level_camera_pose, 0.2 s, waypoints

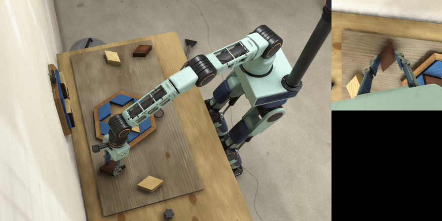R -156 1451 598, -17 98 -13, -62 0 78, 54. Base. Camera 1509, 4 86 51, 100 -5 0
R461863399483598487438500578054 B500500500

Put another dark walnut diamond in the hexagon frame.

R461863399484598487438500578044
